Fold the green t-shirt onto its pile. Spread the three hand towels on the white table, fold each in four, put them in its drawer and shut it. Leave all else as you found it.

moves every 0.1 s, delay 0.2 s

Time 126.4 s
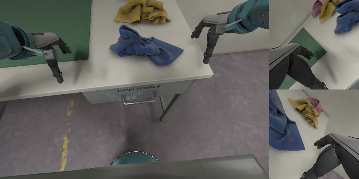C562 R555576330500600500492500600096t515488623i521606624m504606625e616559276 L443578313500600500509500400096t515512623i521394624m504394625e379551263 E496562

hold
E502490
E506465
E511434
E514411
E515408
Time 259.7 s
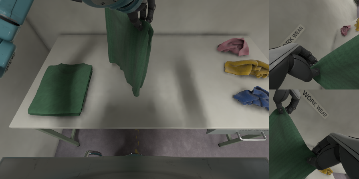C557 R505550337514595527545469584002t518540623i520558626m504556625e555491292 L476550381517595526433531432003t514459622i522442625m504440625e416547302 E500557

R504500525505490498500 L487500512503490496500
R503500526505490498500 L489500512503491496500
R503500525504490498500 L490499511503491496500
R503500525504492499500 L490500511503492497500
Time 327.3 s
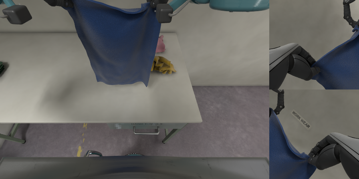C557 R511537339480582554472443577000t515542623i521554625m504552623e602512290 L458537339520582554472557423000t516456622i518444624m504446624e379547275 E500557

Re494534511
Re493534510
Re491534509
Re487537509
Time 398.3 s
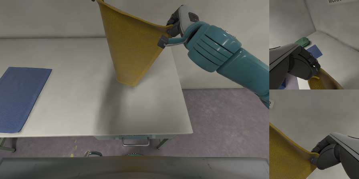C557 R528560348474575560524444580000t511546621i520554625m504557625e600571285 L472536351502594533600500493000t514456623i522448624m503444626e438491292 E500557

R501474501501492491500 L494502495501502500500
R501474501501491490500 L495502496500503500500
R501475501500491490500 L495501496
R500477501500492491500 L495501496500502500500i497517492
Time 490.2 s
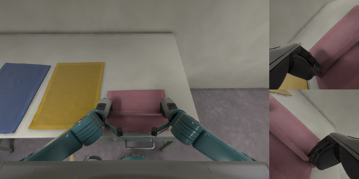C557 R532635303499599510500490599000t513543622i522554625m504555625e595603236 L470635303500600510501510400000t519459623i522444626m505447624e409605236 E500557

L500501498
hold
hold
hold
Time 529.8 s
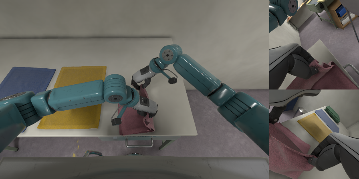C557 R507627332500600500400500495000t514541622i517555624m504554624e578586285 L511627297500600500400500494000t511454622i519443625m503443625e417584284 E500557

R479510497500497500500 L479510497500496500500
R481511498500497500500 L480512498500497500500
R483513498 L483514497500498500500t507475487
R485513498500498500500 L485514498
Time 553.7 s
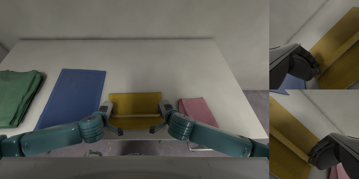C557 R532647307500600507500493600000t514542623i523555625m505556625e601596251 L470647305500600507500507400000t516460623i521444625m504445625e399595255 E500557

hold
hold
L500500501
hold
R501500500498500500500t504520491i497485493m500492496 L500500500498500500500t502479491i499515494m501507497
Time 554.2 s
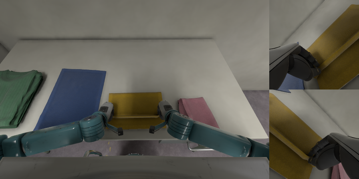C557 R532648306500600504500496600000t514542623i523555625m505556625e601597251 L470648304500600504500504400000t516460623i521445625m504445625e400595256 E500557

R501500499497500500500t502505498i498496498m499498499 L500500499497500500500t500494498i499504498m500500499
R501500499497500500500t501494501i499504500m499504500 L500500499497500500500t499505501i499497500m500495500
R500501499496500500500t502493501m500503500 L499500499497500500500t498505501i499496500m500496500
R500501499496500500500t502489501i499507500m500507500 L499500498496500500500t498510501i500493500m500493500
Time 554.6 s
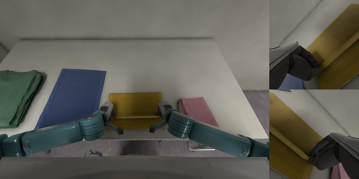C557 R532648306500600502500498600000t513541623i521556625m505556625e601596251 L470648304500600501500501400001t517461623i522444625m504445625e400595256 E500557

R500500498496500500500t501493501i500504500m500503500 L500500498496500500500t499506501i500496501m500497501
R500500498497500500500t500493500i500506500m500506500 L501500499496500500500t500506500i500494500m500495500
R500500498497500500500t500498500i500503500m500503500 L501500499496500500500t500502500i500498500m500498500
R499500498496500500500t500496500i500505500m500506500 L500500498496500500500t500505500i500495500m500494500e500498505
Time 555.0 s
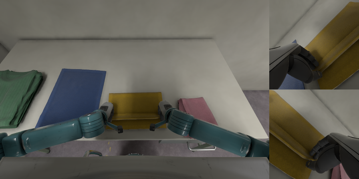C557 R533649305500600495500505600016t516531624i521562625m504562625e600596252 L470649303500600496500496400017t515469625i521438625m504438625e400595257 E500557

R499499498495499500500m500503500 L500500497496500500500t500502500i500498500m500498500e500497505
R500499497495499500500t500494500i500506500m500506500 L500499497496500500500t500506500i500494500m500494500
R501499497495500500500t500497500i500503500m500503500 L500499496495500500500t500502500i500498500m500498500
R500499497495500500500t500494500i500505500m500506500 L500499497495500500500t500507500i500494500m500494500
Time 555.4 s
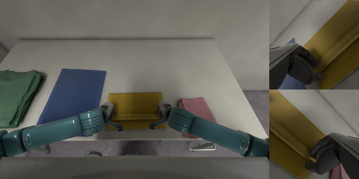C557 R532649303500599490499510599026t515527624i521567625m504567625e600596253 L470649302500599490500490401025t515473624i521433625m504433625e400594258 E500557

R500499497495500500500t500497500i500502500m500503500 L500499497495500500500t500502500i500498500m500498500
R500500497495500500500t500494500i500506500m500506500 L500500497495500500500t500507500i500494500m500493500
R500500496496500500500 L500500497496500500500i500495500m500495500
R500500494 L500500494497500500500
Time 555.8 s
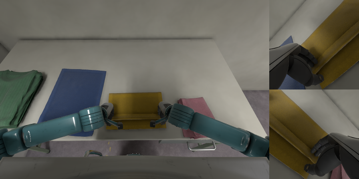C557 R533648302500599483499517599035t515522624i521572625m504572625e600596255 L470648300500599483500483401035t515478624i521428625m504428625e400594259 E500557

R500500491499500500500 L500499491
R500500489 L500500489
R500500490 L500500490
R500500494 L500500494
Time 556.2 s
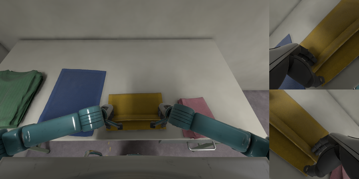C557 R533648299500598480499520598044t515518624i521577625m504577625e600596254 L470648297500598479500479402044t515482624i521424625m504424625e400594259 E500557

hold
hold
R500496502501500500500t500501500i500499500m500499500 L500497502501500500500t501499500i500501500m500501500
R500492504503500500500i500498500m500498500 L500493505503500500500t501498500i500502500m500502500
R500491506503501500500t500504500i500499500m500500501 L500491508504500500500t501495500m500501500
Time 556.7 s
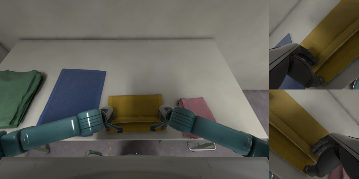C557 R533648297500598479499521598044t515518624i521577625m504577625e600596253 L470648295500598479500479402044t515483624i521423625m504423625e400594258 E500557

R500492508503501500500t500509499i500496500m500499500 L501491510503500500500t500497500m500502500
R499495512503500500500t500500501i500500501 L501494515503500500500t500497500i500502500
R498498517504500500500t500507499i500495499m500496499 L502498519504500500500t500491498i500507499m500504499
R498500523504500500500t500500501i500498500m500498500e495499512 L502500524505500500500t500498500i500504500m500504500
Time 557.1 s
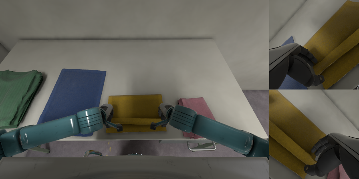C557 R533645299500598483500517598040t515520624i521575625m504576625e600596254 L470645297500599483500483401040t515480624i521425625m504425625e400594259 E500557

R497500527505500500500t500503500i500495500m500496501 L503501526505500500500t500494499i500503500m500502500
R497501524505500500500m500496501 L503501523504500500500t500502501i500500501e505498511
R498502518504500500500m500496500 L501502517504500500500t500499500i500501500m500501500
R499504510503500500500t500505499i500498499m500499499 L501504510503500500500t501489497i500508498m500505499
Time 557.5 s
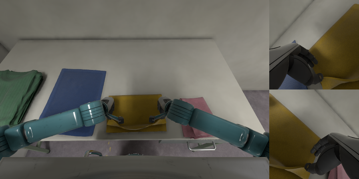C557 R532644308500599489500511599032t515525624i521571625m504573625e599595258 L471644308500599490500490401030t515474624i521430625m504429625e402593262 E500557

R499507505t499500500i500499500m500499500 L500507505502500500500t500499500i500501500m500500501
R500511502502500500500t500499500 L500511502502500500500t500494499i500505499m500502500
R500513501 L500513501502500500500t499507502i500497501m500500501
R500512500502500500500 L500512501502500500500m500501500
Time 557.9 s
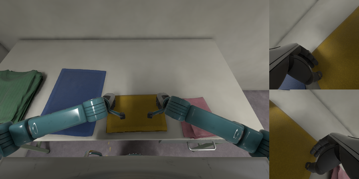C557 R531645314500600493500507600026t515527624i521568625m504569625e597596259 L471645313500600493500493400021t516469623i521434624m504432624e403593264 E500557

R500509500 L500509501
R500505500501500500500 L500505500501500500500
R500502500
Ri500501500
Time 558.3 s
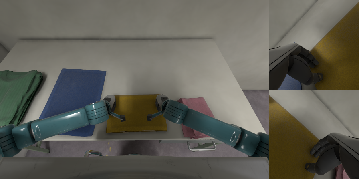C557 R531651314500600496500504600028t515525624i521568625m504569625e596597257 L471651314500600496500496400027t515474624i521432625m504432625e404594262 E500557

hold
Lm500499500
Rt500497500i500504500m500503500 Lt500504500i500496500m500497500
R500501499 L500501499m500496501
R500501498t500494500i500507500m500506500 L500501498t500507500i500493501m500494501
R500501497t500494500i500507500m500506500 L500501497t501506500m500494501
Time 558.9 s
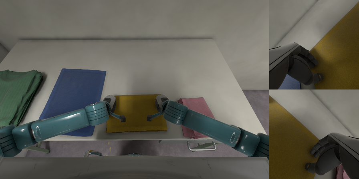C557 R531651314500600497500503600028t515525624i521568625m504569625e596597257 L471651314500600497500497400028t515475624i521432625m504431625e404595262 E500557

R501501497t500492500i500509500m500508500 L500501497t501508499i501492500m500492500
R501501497 L500501498t501506500i501493500m500493500
R500501497t500493500i500508500m500507500 L500501498t500507500i500492500m500492500
R500501497500500500500m500505501 L500501497t500506500i500493500m500494500
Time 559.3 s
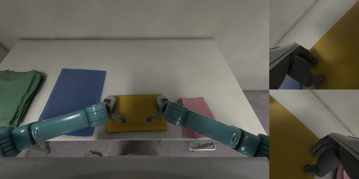C557 R531651313500600497500503600041t515519624i521575625m504575625e597597257 L471651312500600497500497400040t515481624i521426626m504426625e403595262 E500557

R500501497t501493500i500508500m500507501 L500501497t500507500i500492500m500493500
R500501498 L500501497t500504500
R500501498t501494500i500507500m500507500 L500501498t500505500i500493499m500493500
R500501498 L500501498t499500500m500495500
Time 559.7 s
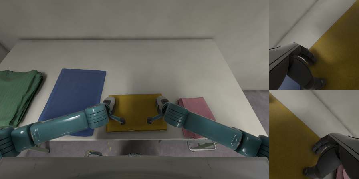C557 R531651312500600497500503600054t515512624i521582625m504581625e597597256 L471651311499600497500497400055t515488624i521418625m504418625e403595261 E500557

R500501497t500494500i500506500m500506500 L500501497t500502500i500494499m500494500
R501501497 L500501497t500501500i500496500
R501501497500500500500t500494500i501506501m500505501 L500501497t500503500i500495500m500495500
R500501498t500499500 L501501498m500497501
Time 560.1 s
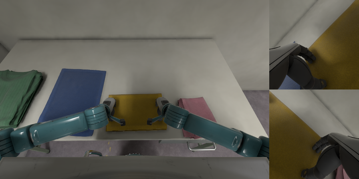C557 R531651311500600497500503600064t516507624i521587625m504587625e597597255 L471651310500600497500497400063t515491624i521413625m504413625e403595260 E500557

R500501498i500505500m500505500 L501501498500500500500t500505501i500495501m500496501
R500501497i500505499m500503500 L500500498t500505501i500497501
R501501497t500501500m500503500 L500501497t500507500i500496500m500495500
R501501497i500501500m501500500 L500501497500500500500
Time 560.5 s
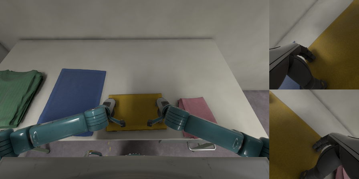C557 R531651310500600498500502600074t516503624i521593626m504592625e597597254 L471651309499600497500497400071t515494624i521408625m504408625e403595260 E500557

R500501497t499496500m500501500 L500501497t500507499i499496499m500495500
R500501497t499495500i500499500m500499500 L500501497t500506499
R500501497t500493500i500501500m499502500 L500501497t500504500i500496500m500495500
R500501497t500494500 L500501498t500501500
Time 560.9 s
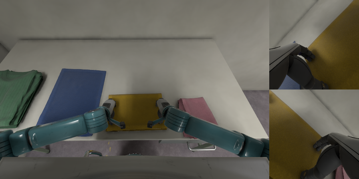C557 R531651309500600498500502600077t515503624i521595625m505595625e598598254 L471651308499600498500498400083t515501624i521403625m504404625e402595259 E500557

R500501497500500500500i500503500m500504500 L500501498t500501500i500496500m500495500
R500501497t500497500i500503500m500504500 L500501497t500501500
R500501497t500496500i500505500m500505500 L500501497t500504500i500496500m500494500
R500501497i500505500m500505500 L500500498
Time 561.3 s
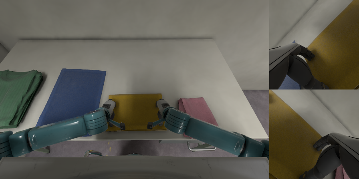C557 R531651307500600498500502600087t515496624i521598625m504598625e598598253 L471651307499600498500498400090t515504624i521399625m504399625e402596258 E500557

R500501498t500496499i500505499m500505500 L500500498t500505499i500497499m500495500
R500501498t500496499i500504499m500505500 L500501498
R500501497t500494498i500505498m500506500 L500501497500500500500t500504499i500497498m500495500
R500500497t500496499m500506500e502498501 L500501497
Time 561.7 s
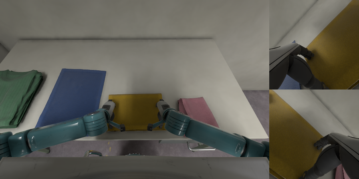C557 R531651306500600498500502600096t515492624i521603625m504603625e598598252 L471651305499600498500498400096t515508624i521395624m504394625e402596258 E500557

R500500498t500499500 L500501498i501500500
Rm500502500 Li500501501
R500501500i500501500 Li500502502m501500500
Rm500499500
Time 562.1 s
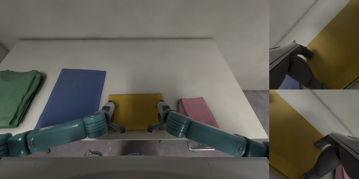C557 R531651305500600498500502600096t515487623i521606624m504609625e599597252 L471651304499600498500498400096t515512623i521392623m504391625e402596257 E500557

Lm500501500
R500497501500499500500t500501500i500499500m500497500 L500497500500501499500t500497501i500502501m500503500
R500489501500497500500m500496500 L500489501500503499500t500493502i500504501m500506500e494494505
R500483501500495500500t500502501i500498501m500495501 L500483502500505499500t500488503i500507502m500507501e493491508
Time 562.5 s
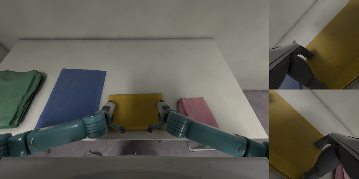C557 R531651305500600498500502600096t515488623i521606624m504609625e599597252 L471651304499600498500498400096t515512623i521395624m504391625e402596257 E500557

R500482501500494500500 L501482503500507500500t500501500i500499500m500503500
R500485501500492500500t500502501i500497501m500497500 L500485503501509500500t500502500i500499500
R500488500500490500500 L500490504501511499500m500501500
R499491500499489500500t500503501i500497501m500497500 L499494505501513499500t500499500i500502500m499500500
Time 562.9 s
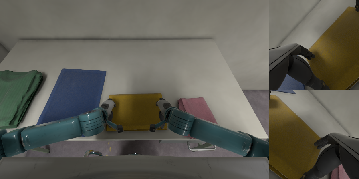C557 R531645305500600498494502600096t515490623i521605624m504604626e601595254 L471645305500600498494498400091t515504625i521400626m504397626e399593259 E500557

R498492499499489500500t500506501i500497501m500501500 L499494507501515499500t500494502i500504501m500502500
R498493499499489500500t500501500i500498500m500499500 L499495508501515499500t500499500i500500499
R498493499499489500500t500503501i500498501m500499500 L499495510501515499500t500498500i500502500m500505500
R498494499499489500500t500511502i500493501m500494500 L498496510501515500500t500496501i500504501m500502500
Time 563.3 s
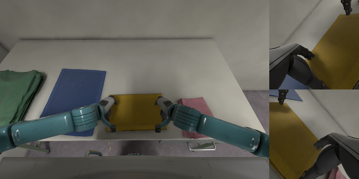C557 R531641305501600497478503598093t515493625i521601626m504602626e605592256 L471642307501600500475500403092t515506625i521400626m504398625e394588261 E500557

R497494499500488500500t500502500i500498500m500497500 L498496511502514499500t500501500i500501500m500501500
R496495499500488500500t500500499i500498499m500496500 L498497512502514499500t500498499i500503499m500505500
R497495499499489500500t500497499i500500499m500497500 L498498511501515499500t500500499
R497496499499489500500t500504500i500498500m500497500 L498499511501515499500t500499499i500503500m500505500
